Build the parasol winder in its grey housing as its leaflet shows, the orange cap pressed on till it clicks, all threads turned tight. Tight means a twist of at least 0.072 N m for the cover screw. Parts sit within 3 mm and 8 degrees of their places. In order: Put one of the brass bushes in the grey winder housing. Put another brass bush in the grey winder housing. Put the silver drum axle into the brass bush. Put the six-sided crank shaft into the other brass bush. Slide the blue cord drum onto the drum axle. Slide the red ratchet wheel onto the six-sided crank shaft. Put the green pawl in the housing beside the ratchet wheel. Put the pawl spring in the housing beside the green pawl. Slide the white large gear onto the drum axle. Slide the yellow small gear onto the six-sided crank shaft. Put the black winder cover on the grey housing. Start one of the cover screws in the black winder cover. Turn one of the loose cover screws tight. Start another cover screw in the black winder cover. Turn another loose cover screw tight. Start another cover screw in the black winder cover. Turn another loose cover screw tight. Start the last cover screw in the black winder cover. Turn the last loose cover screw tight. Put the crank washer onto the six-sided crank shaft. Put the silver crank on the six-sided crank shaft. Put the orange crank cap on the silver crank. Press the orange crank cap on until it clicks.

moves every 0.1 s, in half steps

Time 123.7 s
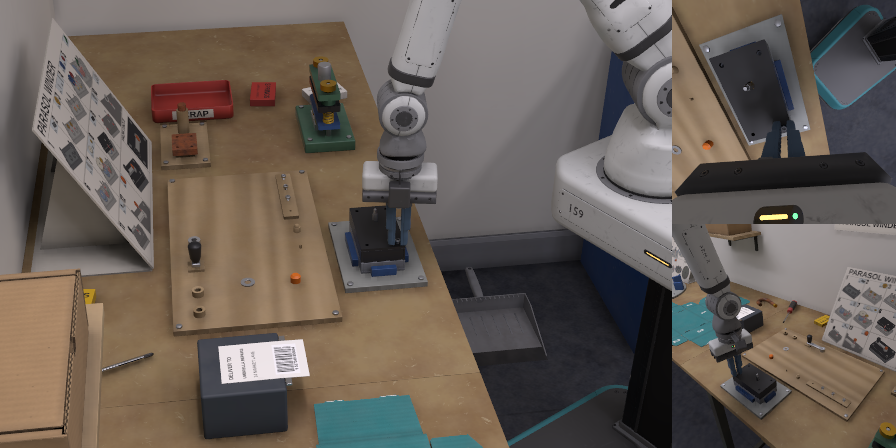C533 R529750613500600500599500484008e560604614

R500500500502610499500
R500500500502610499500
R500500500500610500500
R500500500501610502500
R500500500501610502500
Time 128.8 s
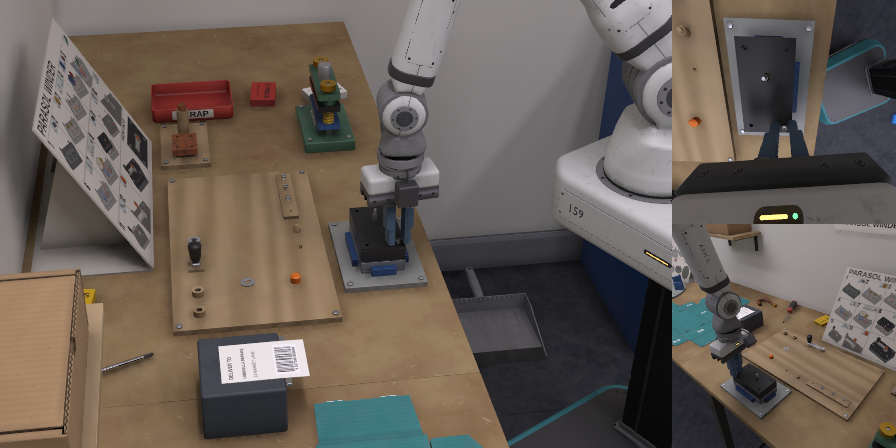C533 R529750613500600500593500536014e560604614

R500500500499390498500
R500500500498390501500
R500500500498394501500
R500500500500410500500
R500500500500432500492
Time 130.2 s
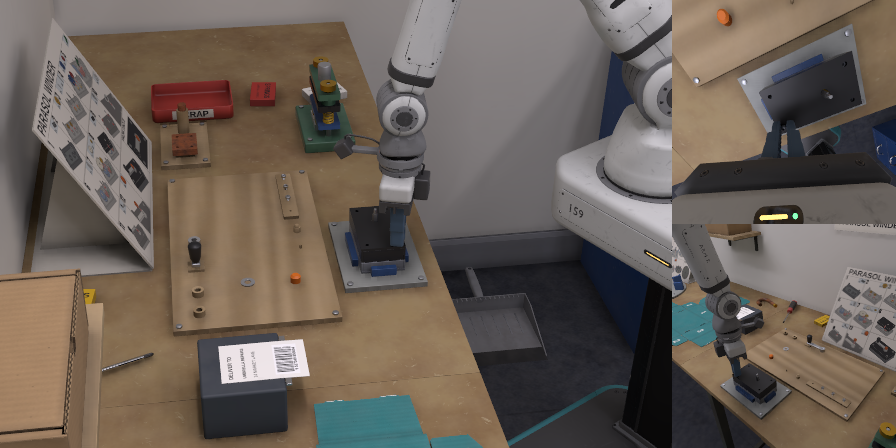C533 R529750613500600500517500599008e560604614

R500500500500534500500
R500500500500568500500
R500500500500592500500
R500500500500604500500
R500500500500608500500
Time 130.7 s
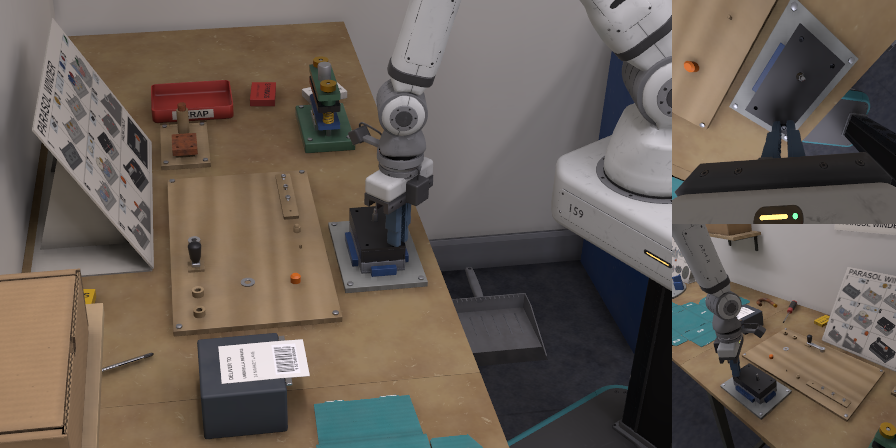C533 R529750613500600500572500569008e560604614

R500500500500610500500
R500500500502610499500
R500500500502610499500
R500500500501610502500
R500500500501610502500
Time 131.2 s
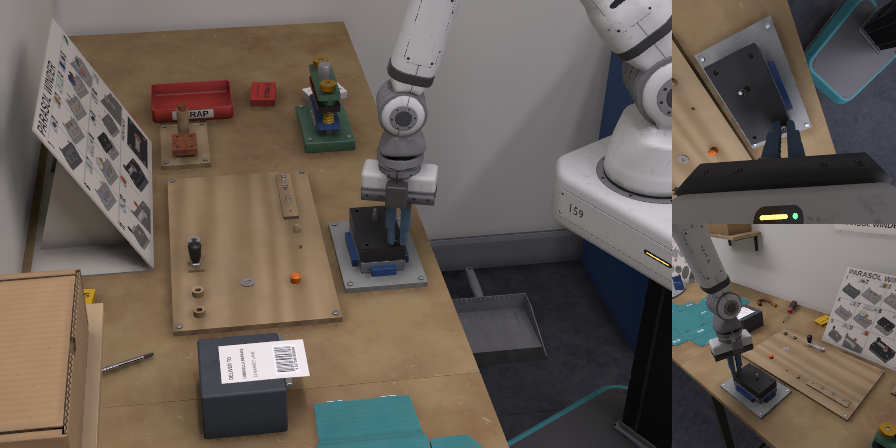C533 R529750613500600500597500474008e560604614

R500500500500610500500
R500500500500610500500
R500500500502610499500
R500500500502610499500
R500500500500610500500
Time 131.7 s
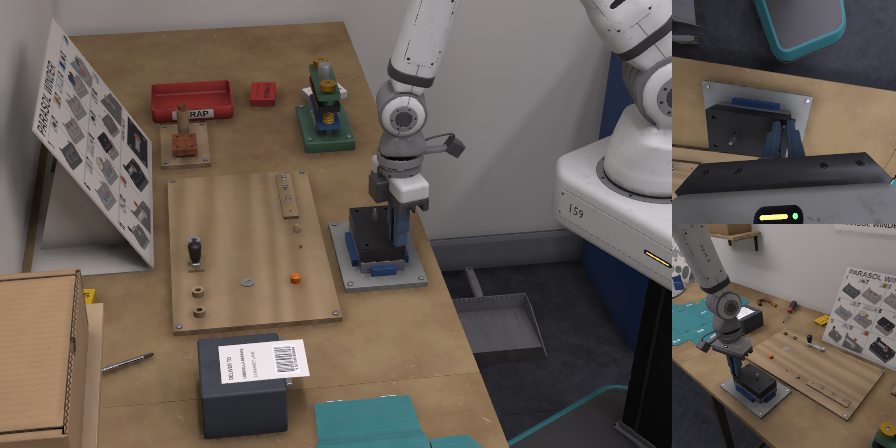C533 R529750613500600500528500404008e560604614

R498500501501610502500
R498500501501610502500
R498500501500610500500
R498500501500610500500
R500500503501610502500
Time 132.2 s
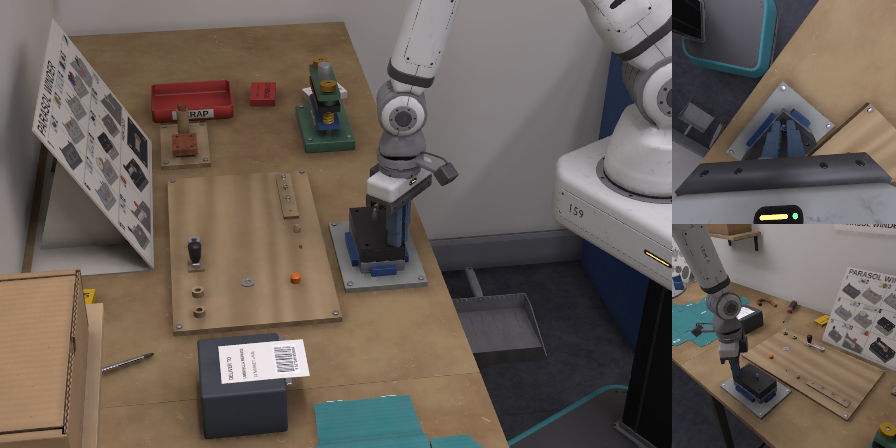C533 R529750612500600500432500426008e560604614

R500500503503610500500
R498500501502610499500
R498500501500610500500
R500500503501610502500
R501500502501608502500
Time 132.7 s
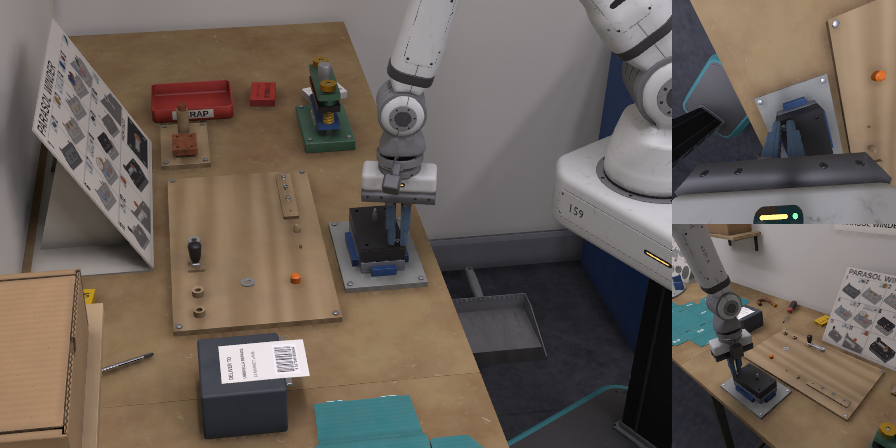C533 R529750612500600500402500520008e560604614

R501500502501608502500
R501500502502610499500
R498500501502608499500
R500500500500590500500
R500500500501566502510
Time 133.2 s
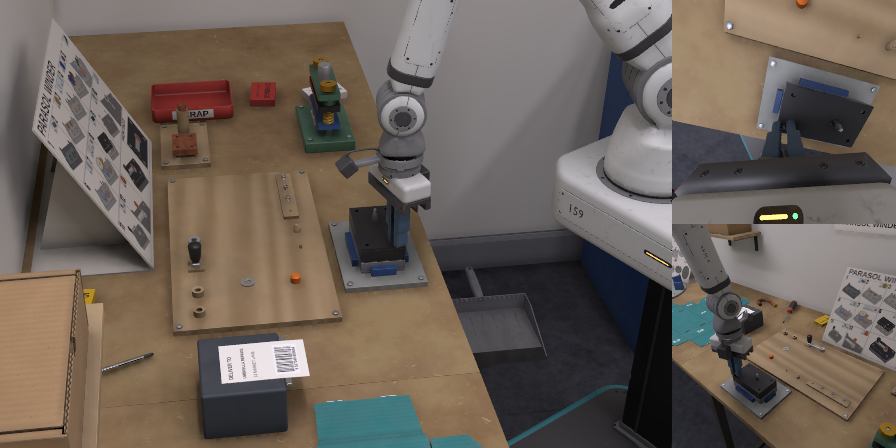C533 R529750613500600500460500592008e560604614

R501500502501536502506
R500500500500512500500
hold
hold
hold
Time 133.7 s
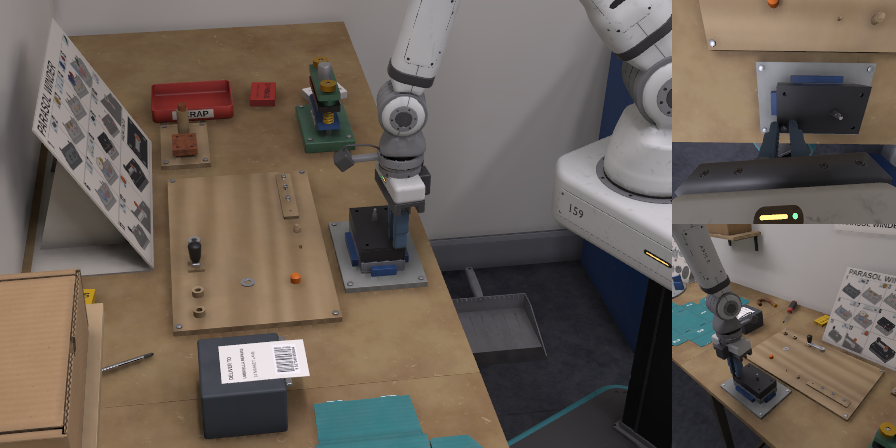C533 R529750613500600500475500597014e560604614

R501500502500466500500
R501498502500430500500
R500498500500408500500
R500498500500396500500
R500500500500392500500
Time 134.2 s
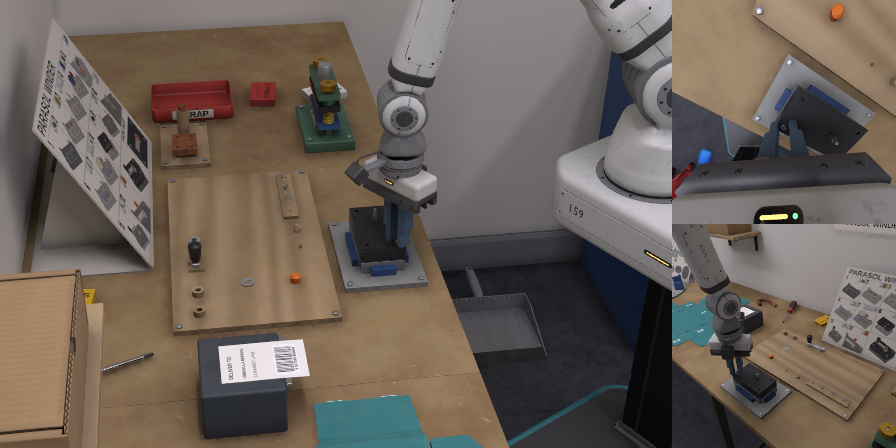C533 R529750613500600500423500563014e560604614

R500500500499390498500
R500500500499390498500
R500498500500390500500
R500498500498390501500
R500500500499390498500
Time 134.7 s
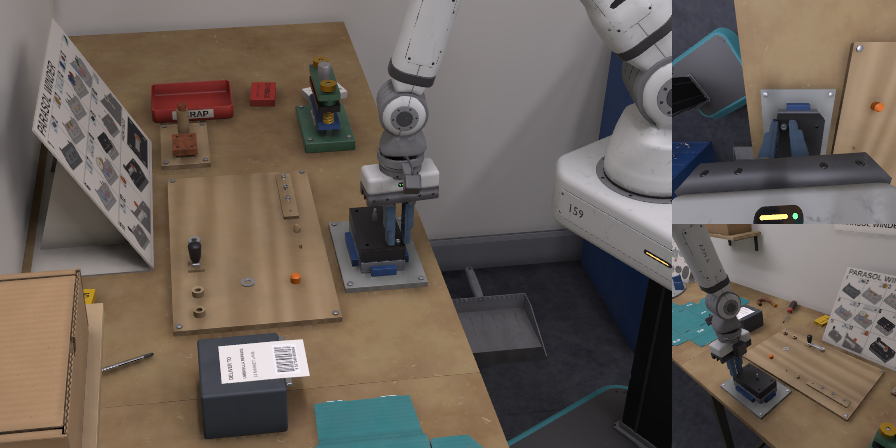C533 R529750613500600500406500467014e560604614

R500500500499390498500
R500500500500390500500
R500500500498390501500
R500500500500390500500
R500500500500390500500
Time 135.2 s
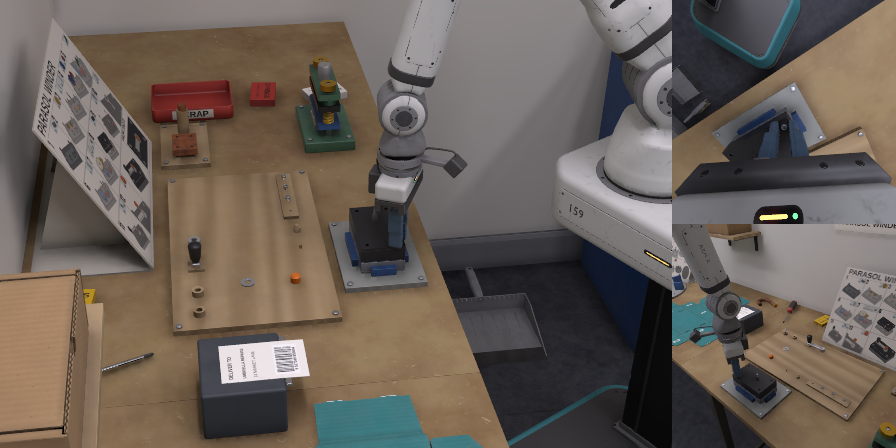C533 R529750613500600500479500402014e560604614

R500498500499390498500
R501498502499390498500
R500500500500390500500
R500500500498392501500
R500500500500390500500
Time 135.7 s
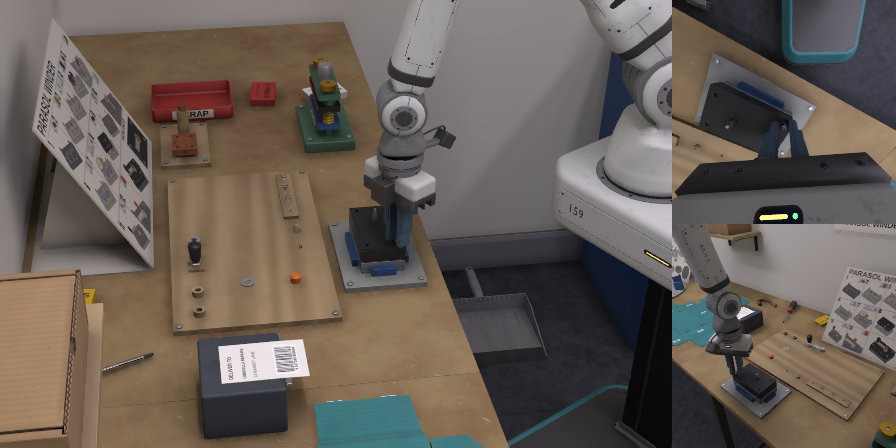C533 R529750613500600500573500431014e560604614

R500500500500390500500
R500500500500390500500
R500500500499390498500
R500498500499390498500
R500498500498390501500
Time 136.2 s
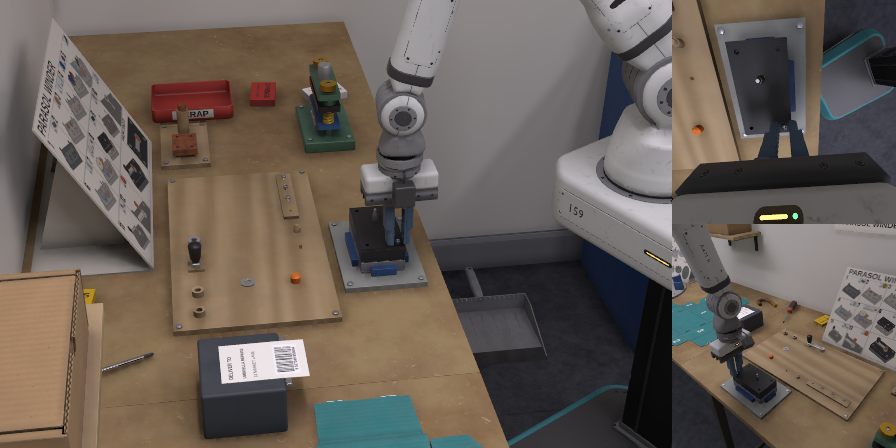C533 R529750613501600500596499527014e560604614

R500500500498390501500
R500500500500390500500
R500500500500394500500
R500500500500412500500
R501500502500434500492
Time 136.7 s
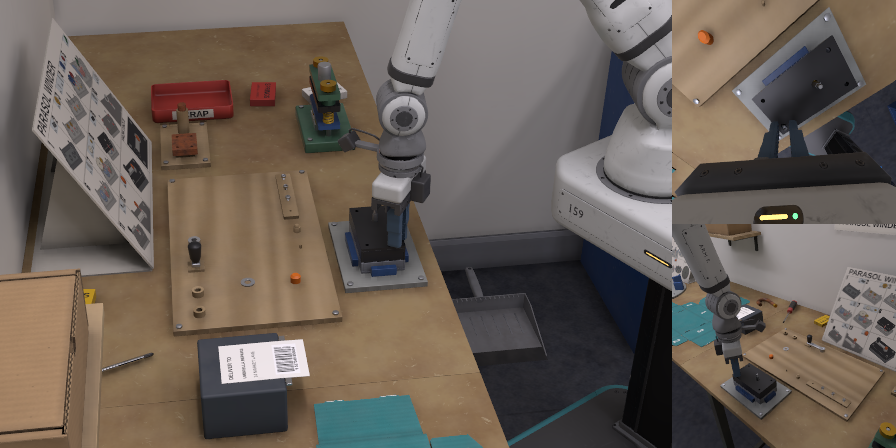C533 R529750613500600500534500594014e560604614

R500500500500462500500
hold
R500500500
hold
hold
R500500500500500500497
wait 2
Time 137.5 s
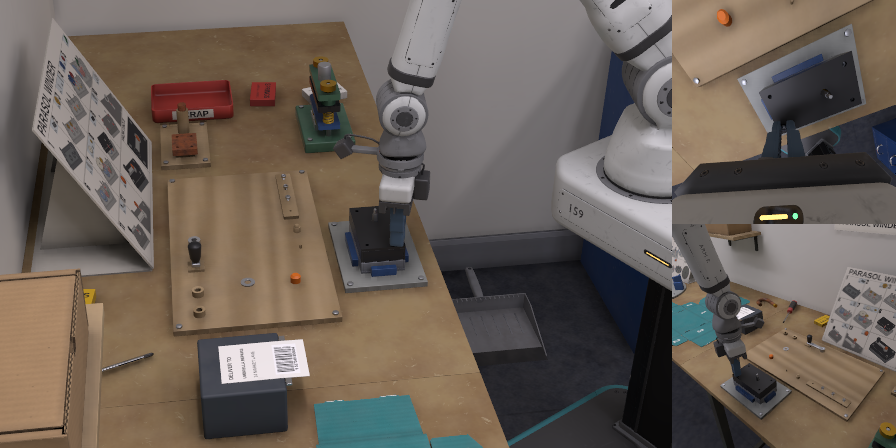C533 R529750613500600500517500599007e560604614

R500500500500534500500
R500500500500570500500
R500500500500594500500
R500500500500604500500
R500500500500608500500
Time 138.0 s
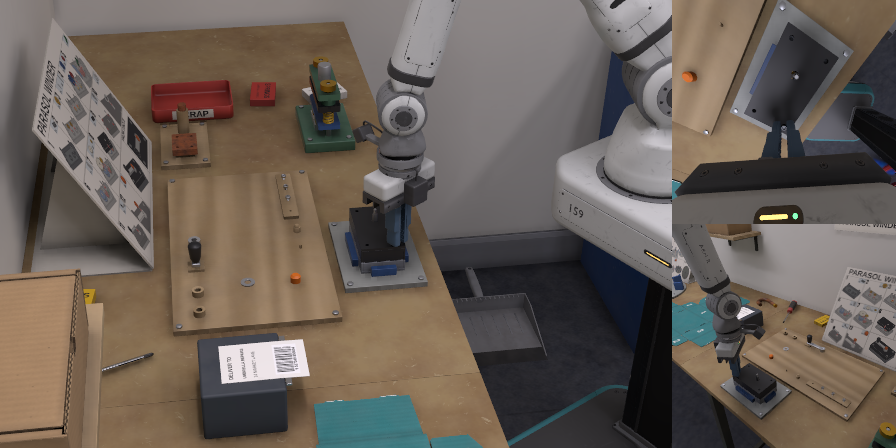C533 R529750613500600500579500561007e560604614

R500500500500610500500
R500500500500610500500
R500500500502610499500
R500500500503610500500
R500500500501610502500
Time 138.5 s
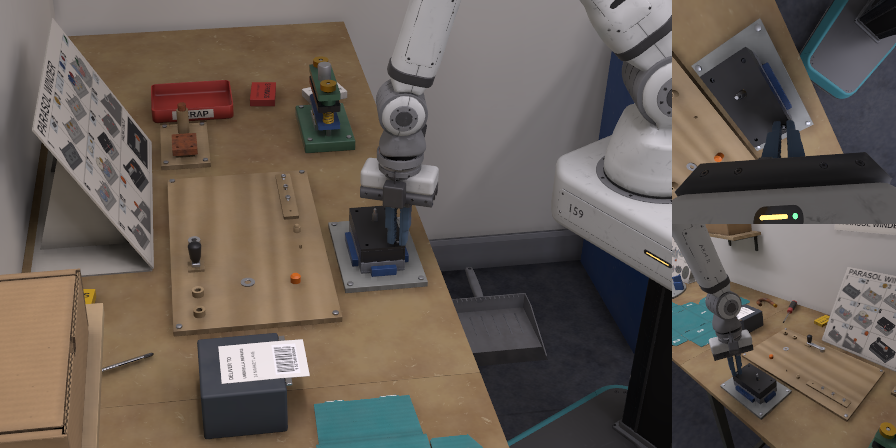C533 R529750613500600500593500464007e560604614

R500500500500610500500
R500500500500610500500
R500500500500610500500
R500500500500610500500
R500500500502610499500
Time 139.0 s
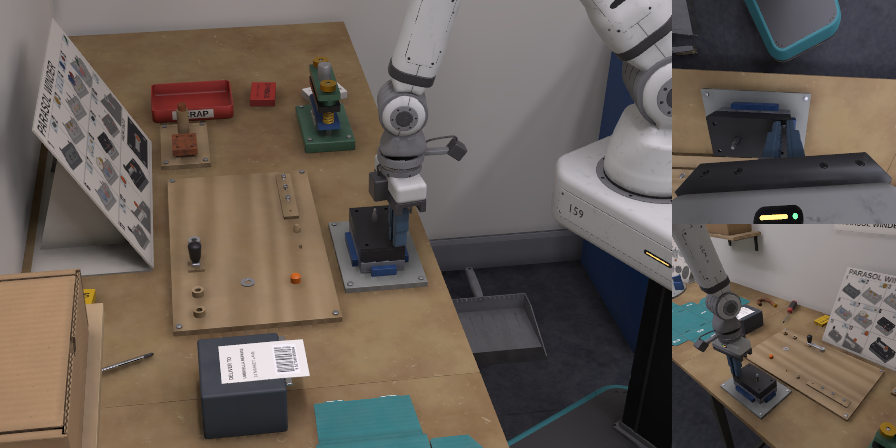C533 R529750613500600500518500402007e560604614

R500500500502610499500
R498500501500610500500
R498500501501610502500
R498500501501610502500
R498500501500610500500
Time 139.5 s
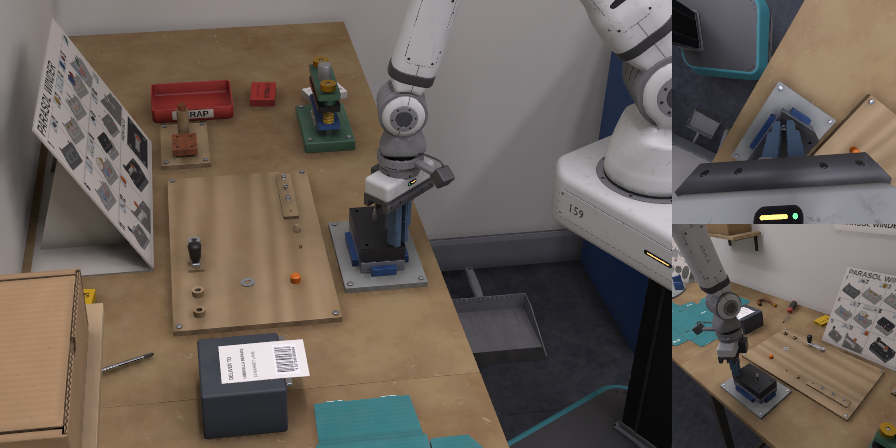C533 R529750612500600500425500434007e560604614

R500500503500610500500
R500500503503610500500
R500500503503610500500
R500500503501610502500
R500500503500610500500
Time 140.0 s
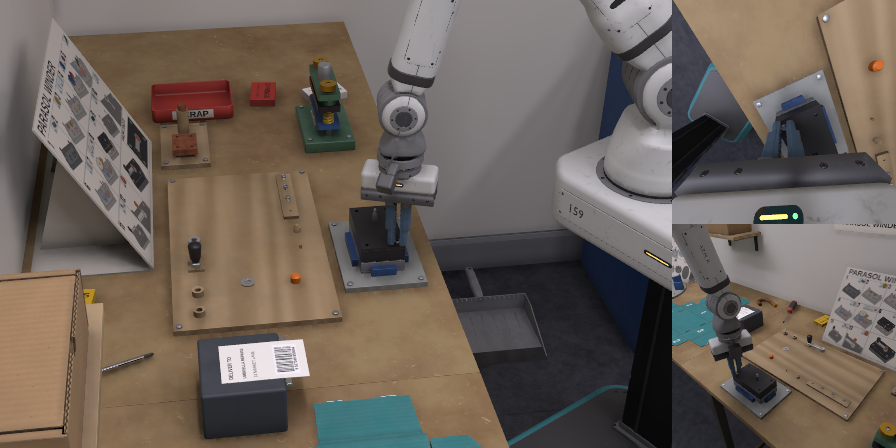C533 R529750612500600500404500529007e560604614

R500500503500610500500
R501500502503610500500
R501500502503606500500
R501500502502588499500
R500500500500566500506
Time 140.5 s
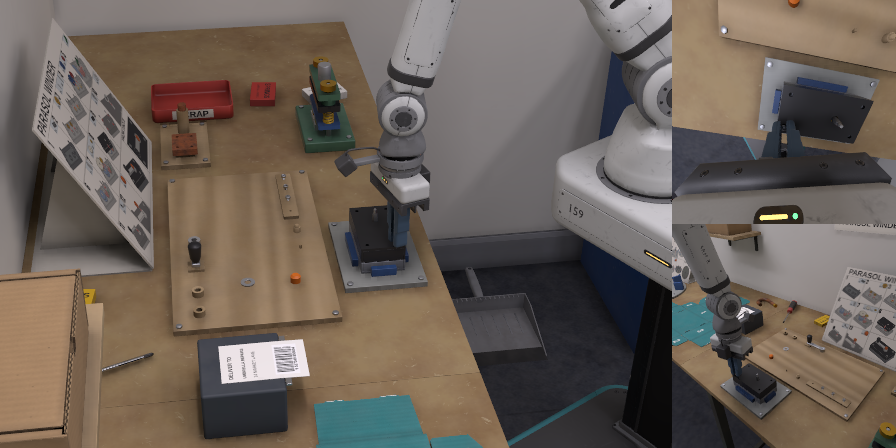C533 R529750612500600500465500594007e560604614

R500500500500538500500
hold
hold
hold
hold
R500500500500466500500
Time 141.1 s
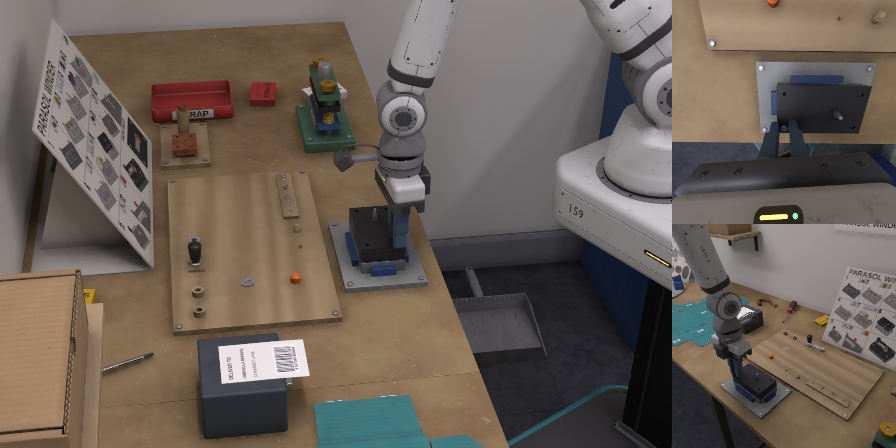C533 R529750612500600500473500596013e560604614

R500500500500432500500
R500498500500410500500
R500498500500398500500
R501498502500394500500
R500500500497392500500
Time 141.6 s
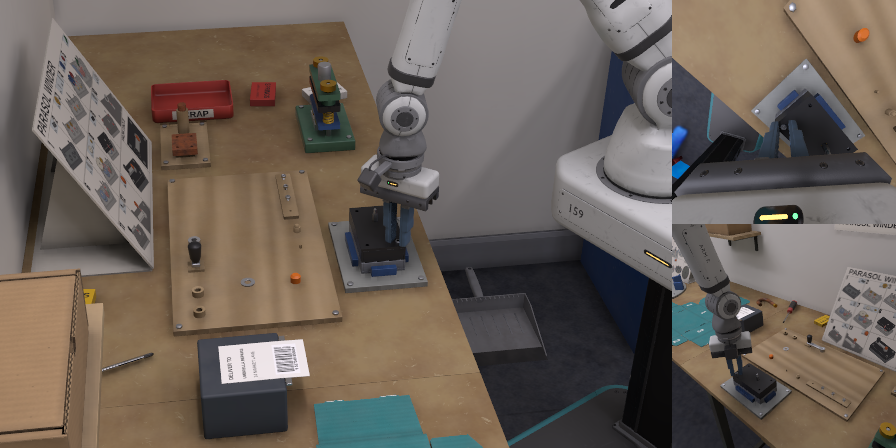C533 R529750613500600500408500539013e560604614

R500500500497392500500
R500500500500392500500
R500500500500392500500
R500500500500394500500
R501500502500394500500
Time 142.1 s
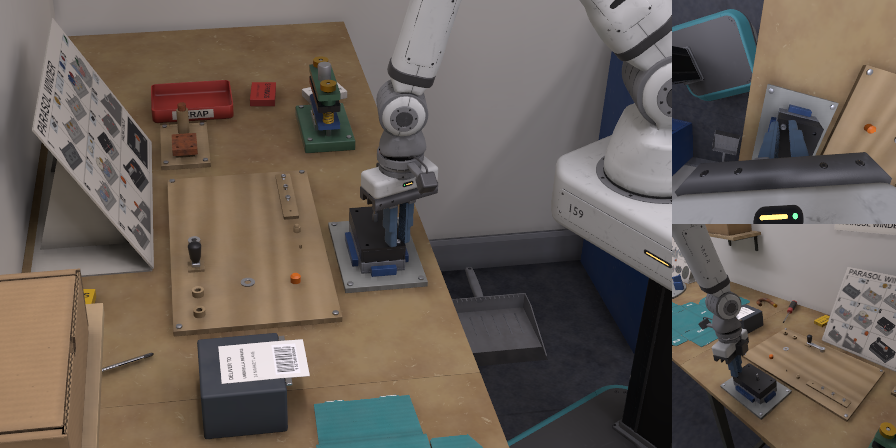C533 R529750613500600500417500444013e560604614

R500500500499392498500
R500500500499392498500
R500500500500392500500
R500498500500392500500
R500498500500394500500
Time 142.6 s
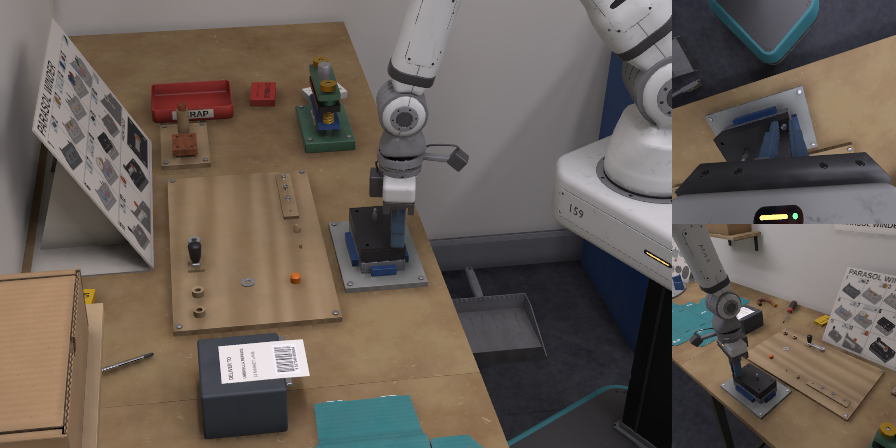C533 R529750613500600500503500400013e560604614

R500500500499394498500
R500500500499392498500
R500500500498392501500
R500500500498392501500
R501500502500392500500
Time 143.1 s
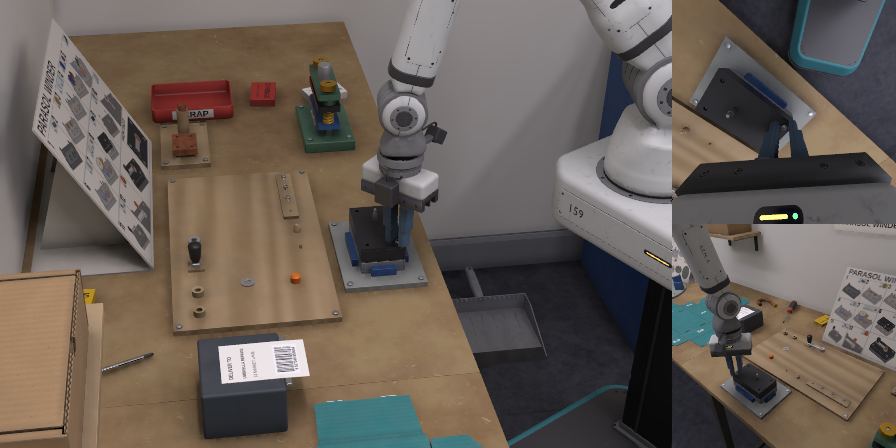C533 R529750613500600500586500449013e560604614

R500500500500392500500
R500500500500394500500
R500500500500396500500
R500500500500412500500
R500500500499434498500
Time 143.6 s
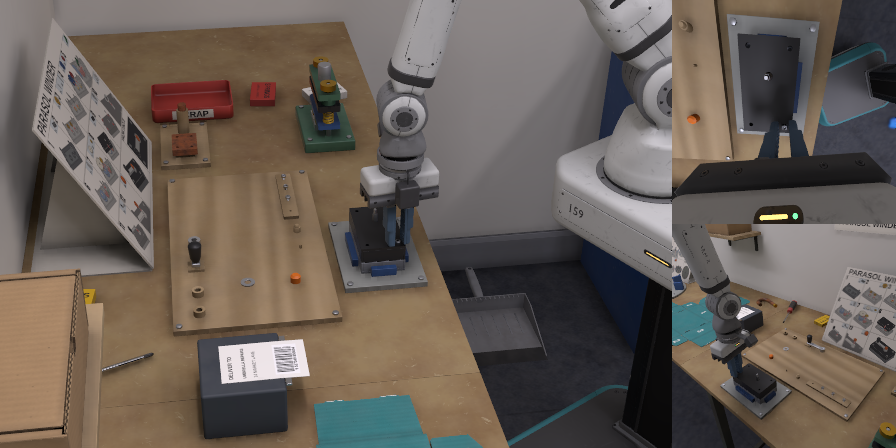C533 R529750613500600500593500536013e560604614

R500500500500464500500
hold
hold
R500500500500500500487
hold
hold
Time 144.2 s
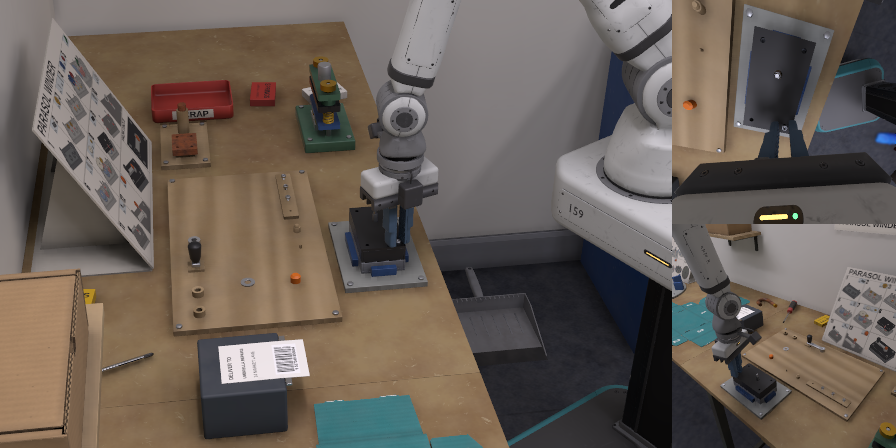C533 R528750613500600500589500545011e560604614

hold
hold
hold
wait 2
R501500502500534500500
R501500502500570500500
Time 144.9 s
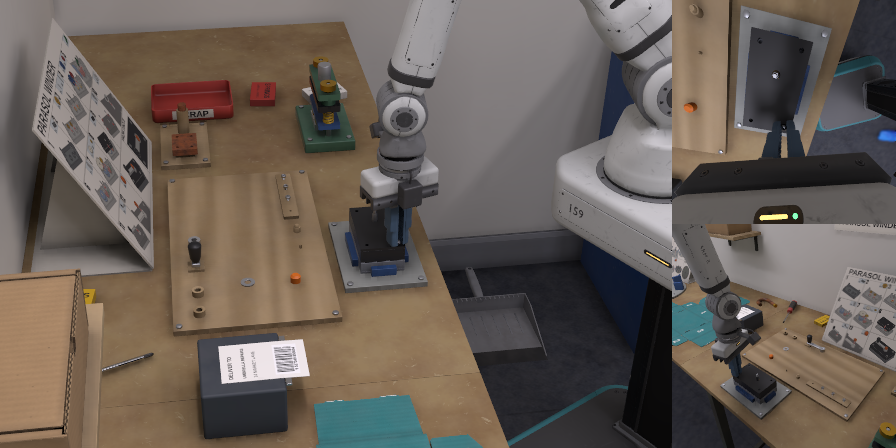C533 R528750613500600500593500536007e560604614

R500500500500590500500
R500500500500600500500
R500500500500606500500
R500500500500608500500
R500500500500608500500
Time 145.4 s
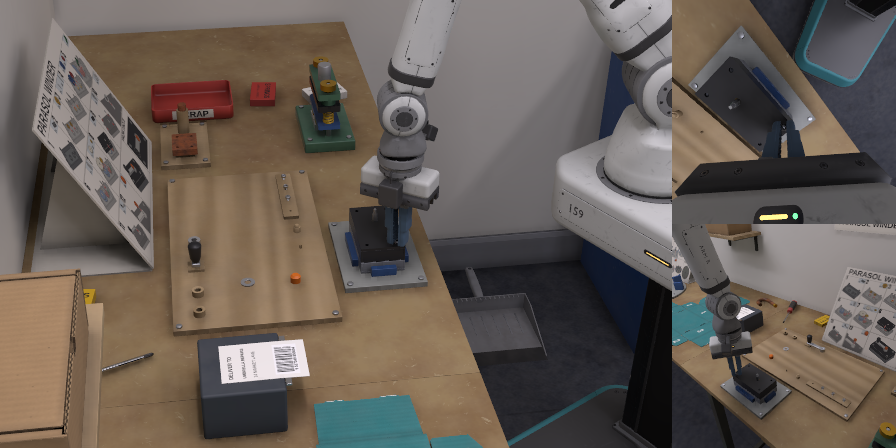C533 R529750613500600500585500447007e560604614

R500500500502608499500
R500500500502608499500
R500500500500606500500
R500500500501606502500
R500500500501608502500
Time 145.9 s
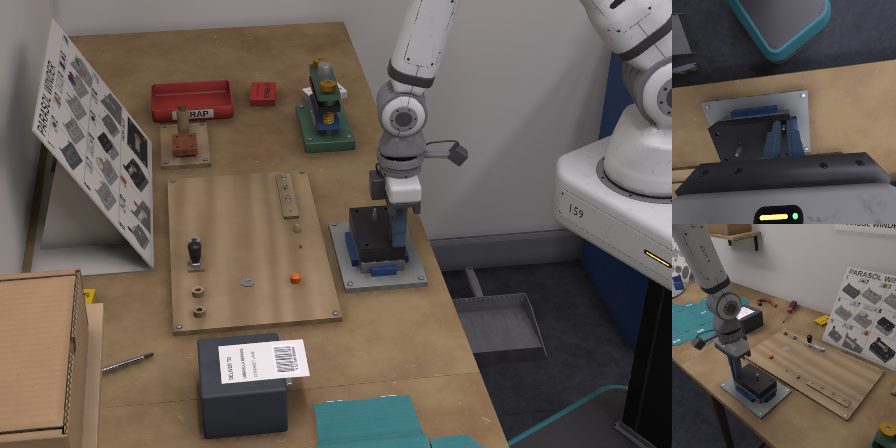C533 R529750613500600500502500400007e560604614

R500500500500608500500
R500500500500608500500
R500500500500608500500
R500500500500608500500
R500500500502608499500
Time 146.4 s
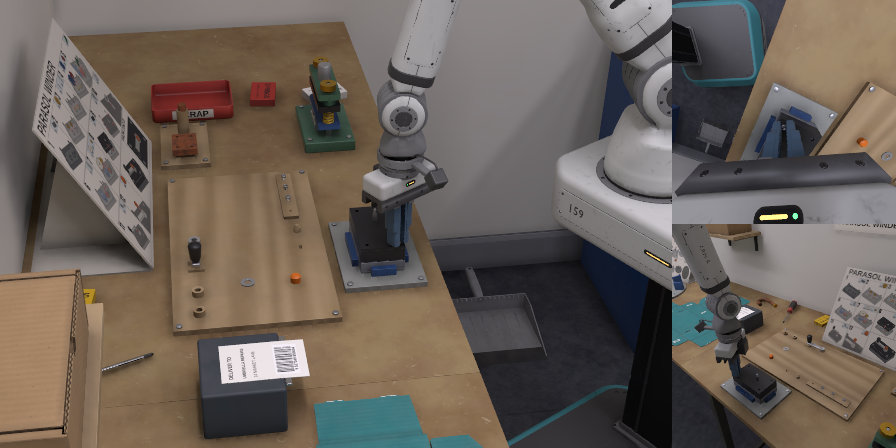C533 R529750612500600500417500445007e560604614

R501500502502608499500
R501500502501608502500
R501500502501608502500
R500500500500608500500
R500500500500608500500
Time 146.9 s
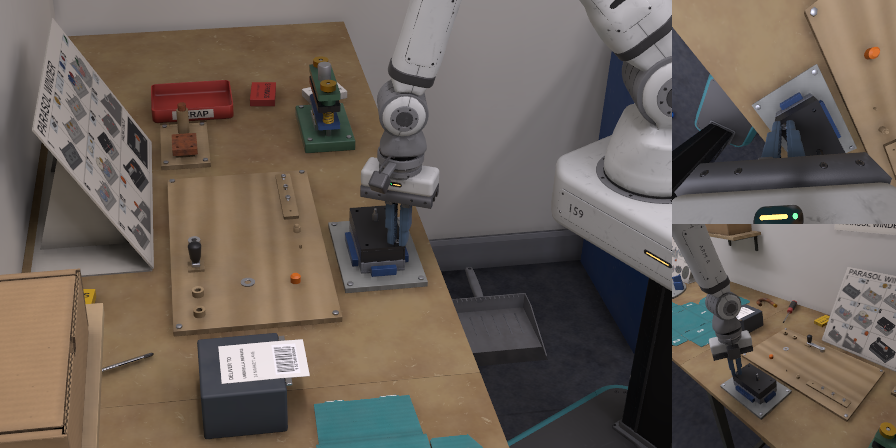C533 R529750613500600500409500540007e560604614

R500500500502608499500
R500500500502604499500
R500500500500588500500
R500500500501566502510
R500500500501538502506
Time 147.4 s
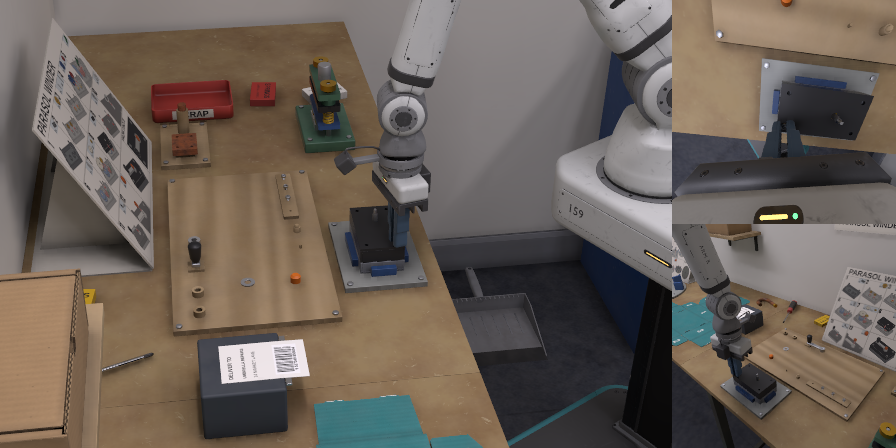C533 R529750613500600500470500595010e560604614

hold
hold
hold
hold
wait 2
R500486503500488500507
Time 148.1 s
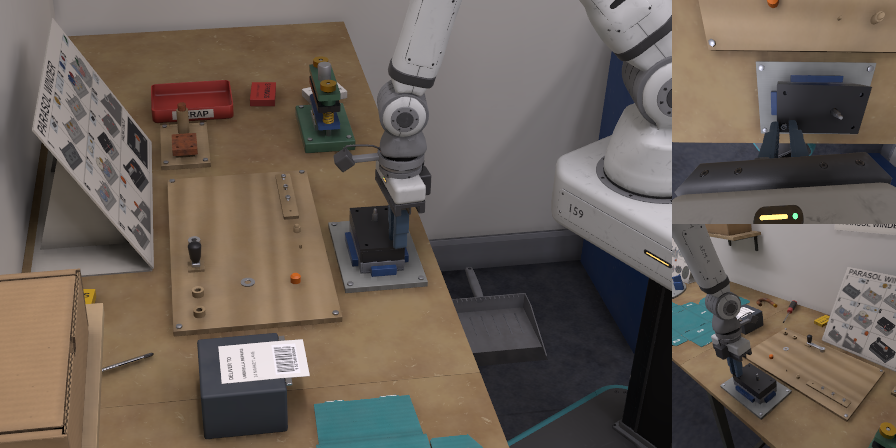C533 R529750612500600500475500597013e560604614

R495474507499472498500
R486468517499446498500
R475468526500422500500
R467474532500410500500
R467484535500404500500
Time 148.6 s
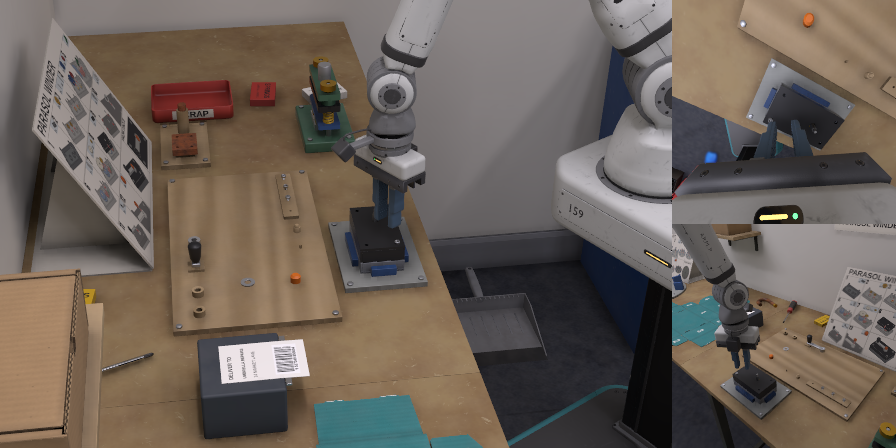C533 R524743618500600500428500570020e564601617

R467492535500402500500
R468494534500400500500
R470496533500400500500
R470496533499400498500
R470498530499402498500
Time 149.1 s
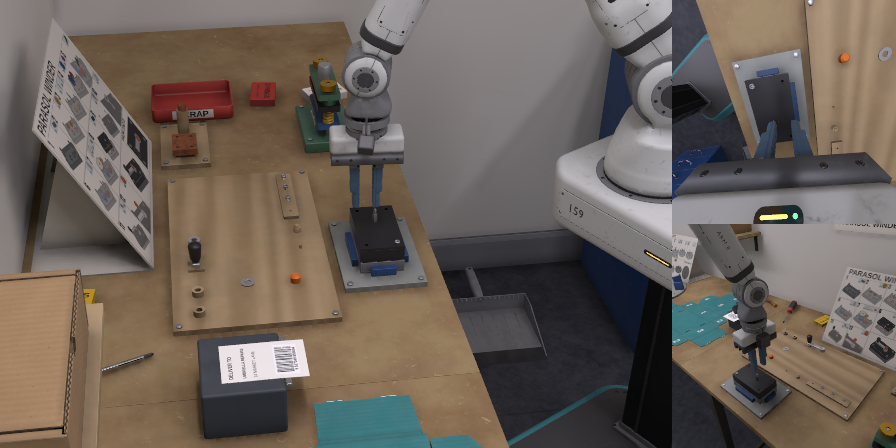C533 R515741627500600500401500484020e562603622

R473498530498402501500
R473500530498400501500
R473500530500400500500
R473500527500400500500
R473500527500402500500
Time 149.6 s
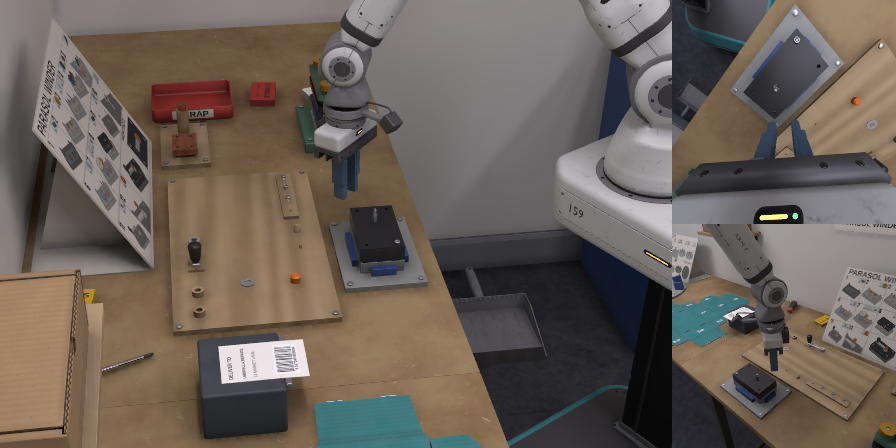C533 R508741635500600500453500412020e559606627

R474502529500402500500
R474502529500400500500
R473502527500400500500
R472502528498402501500
R473504530498402501500
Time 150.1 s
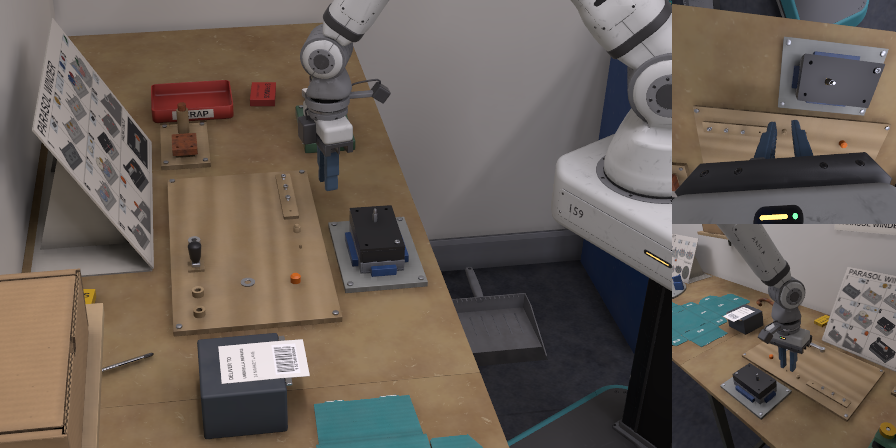C533 R500742642500600500542500409020e556609631

R473504530500402500500
R472504528500400500500
R470506530500400500500
R471508531500402500500
R470510533498402501500
